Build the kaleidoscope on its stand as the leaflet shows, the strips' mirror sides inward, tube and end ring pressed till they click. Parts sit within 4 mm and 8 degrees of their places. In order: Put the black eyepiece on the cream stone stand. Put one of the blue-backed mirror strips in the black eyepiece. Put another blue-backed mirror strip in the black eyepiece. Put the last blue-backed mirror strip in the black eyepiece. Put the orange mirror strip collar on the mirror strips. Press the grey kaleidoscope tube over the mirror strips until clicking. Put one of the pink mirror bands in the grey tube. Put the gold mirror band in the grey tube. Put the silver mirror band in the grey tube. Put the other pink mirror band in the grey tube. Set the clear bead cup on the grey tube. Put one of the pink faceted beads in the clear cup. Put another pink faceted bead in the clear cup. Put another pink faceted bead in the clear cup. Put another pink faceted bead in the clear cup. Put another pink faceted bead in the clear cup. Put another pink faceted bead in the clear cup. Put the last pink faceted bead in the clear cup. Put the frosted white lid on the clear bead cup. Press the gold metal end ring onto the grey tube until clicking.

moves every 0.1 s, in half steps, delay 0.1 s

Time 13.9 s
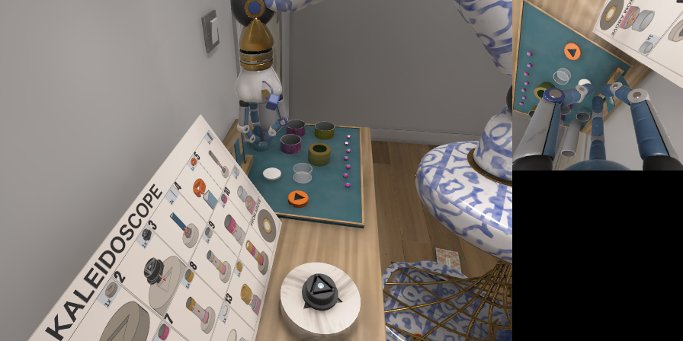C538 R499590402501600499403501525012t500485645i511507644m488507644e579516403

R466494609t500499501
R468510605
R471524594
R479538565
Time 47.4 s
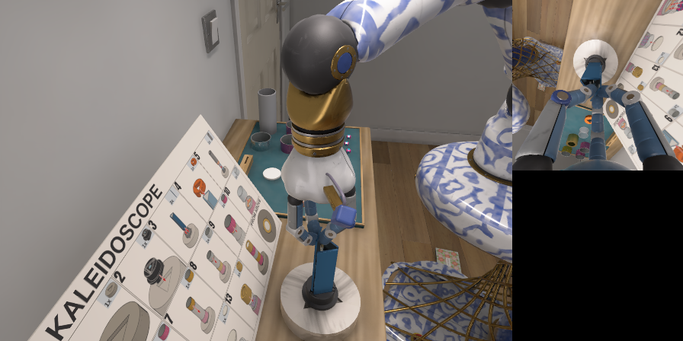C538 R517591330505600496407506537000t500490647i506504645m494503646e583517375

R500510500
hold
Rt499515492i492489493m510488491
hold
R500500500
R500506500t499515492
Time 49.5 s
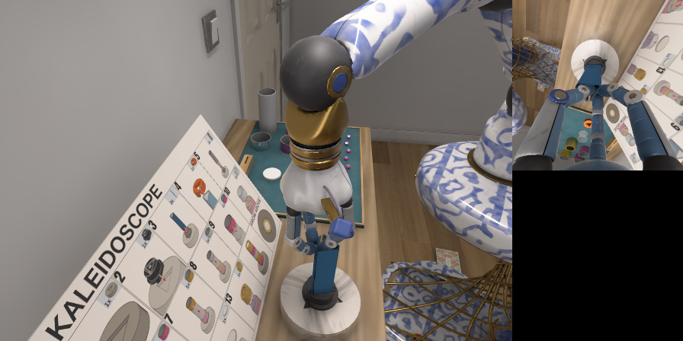C538 R517595331505600496407506537006t500486648i509505646m492505646e582518375

R502472501t500499499m497502500
R502464501i502501501m498501500
R500466500t500501500m498501500
R500480500
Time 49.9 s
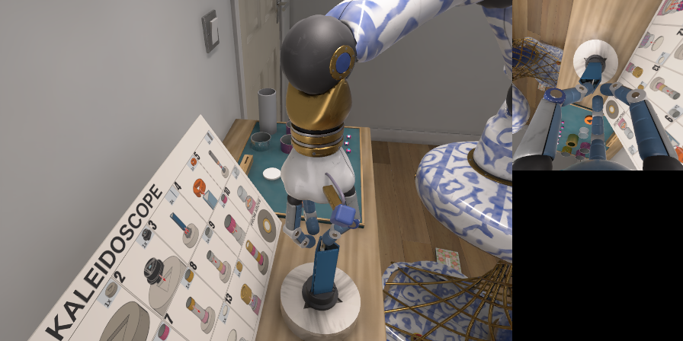C538 R517590331505600496407506537013t500484646i512507646m488507646e583517375

hold
hold
hold
R500484513502504501500t500494500i506503500m495503500
R501474532502508501500t500489500i511506500m490506500
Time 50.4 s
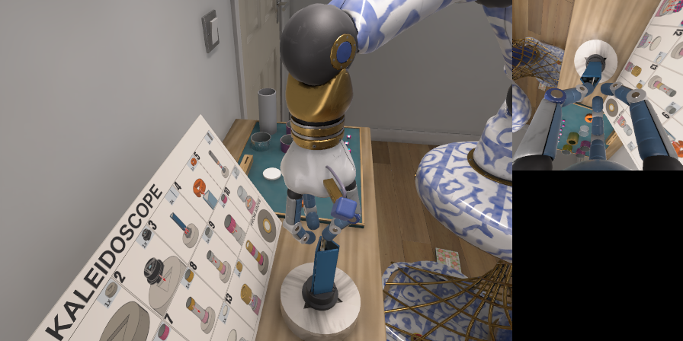C538 R517588331505600496407506537013t500485647i512507646m487507646e583516375

R504488563502516501500t500485500i515509500m486508500
R504514586502524501500t500483500i516509500m484509501
R504536599502528501500t500486500i513508500m487508501
R504546599502530501500t500492500
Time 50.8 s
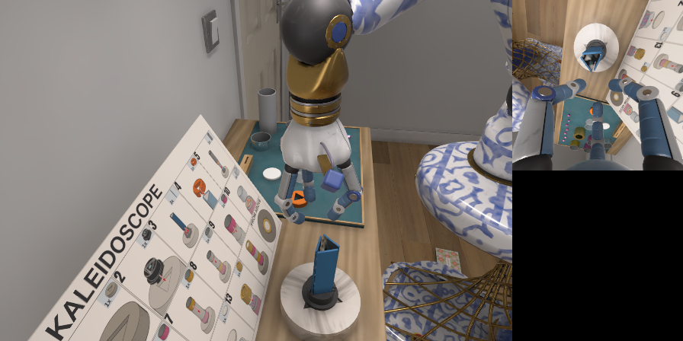C538 R518587342504600497412505547045t500469647i526515646m474515646e587511381

R502552598502532501500m496502500
R502556596504534501500
R504558597504534501500
R504558597504532501500
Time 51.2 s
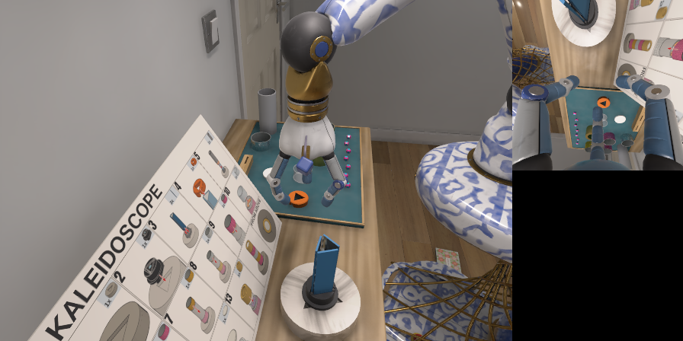C538 R518598363502600498425504566062t500461647i534520646m466520647e590508388

R503558594504532501500
R503558594504532501500
R503560588501530503500
R504562580501526503500
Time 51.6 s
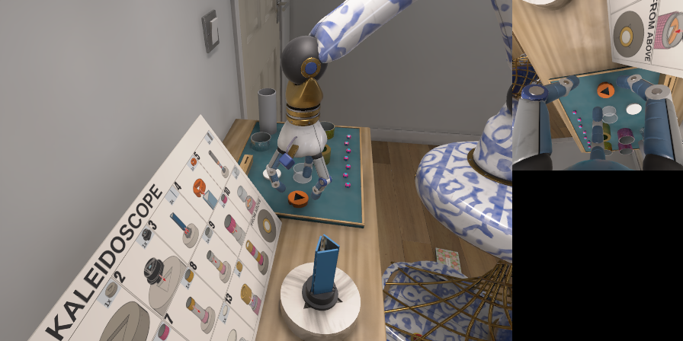C538 R519610383501600499443501582063t500461647i534520646m466520647e589508393

R503554558501520503500
R502544537502514501500
R500524517
R500508506502502501500
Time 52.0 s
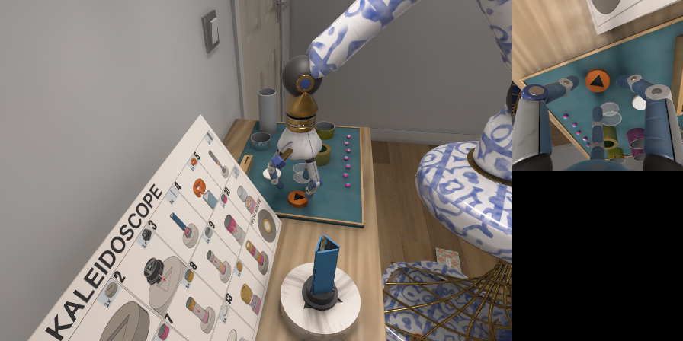C538 R520622395501600499456501590063t500461647i534520646m466520647e585510397

hold
hold
hold
hold
hold
